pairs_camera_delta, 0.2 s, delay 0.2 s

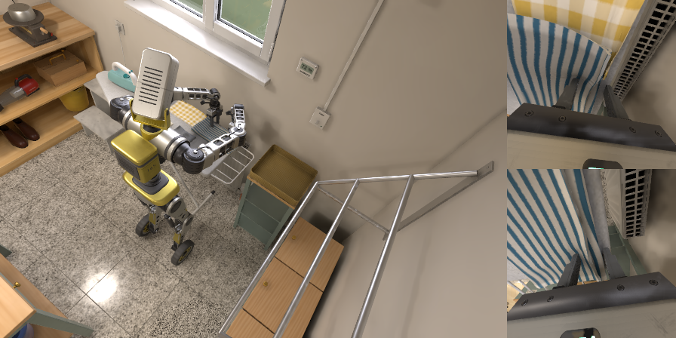R -120 -209 1742, -15 69 71, 54 -55 64, 42. L -253 -299 1776, -9 72 69, 54 -55 64, 48. Base. Camera 2195, 18 -57 -80

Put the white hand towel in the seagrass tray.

R: position x=-4 y=+5 z=-3 rotation rx=+0.0 ry=+0.1 rz=+0.0 grip=-14 | L: position x=-5 y=+6 z=-3 rotation rx=-0.1 ry=-0.1 rz=+0.0 grip=-13 | base forward=+0 left=+0 turn_left=+0.0
